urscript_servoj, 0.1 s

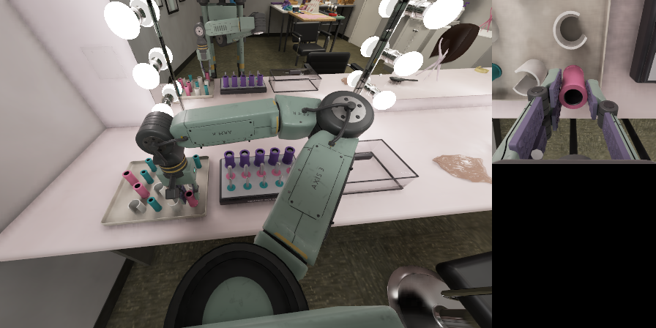R joints 45 107 -79 135 -70 85 -89, 520 143 75, 0 0 -100, 0 -100 0, 28. Torso joints 567. Base. Head -6 49. Camera 234 -8 534, 66 -7 -75, -10 -100 0
servoj([0.7824, 1.8738, -1.3808, 2.3552, -1.2242, 1.4904, -1.5561])
rq_move(196)
set_torso([0.567])
set_base([0.000, 0.000, 0.0000])
set_head([-0.0993, 0.8513])

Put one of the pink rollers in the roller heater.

servoj([0.8053, 1.9086, -1.2692, 2.3088, -1.1214, 1.5583, -1.5919])
rq_move(204)
set_base([0.000, 0.000, 0.0002])
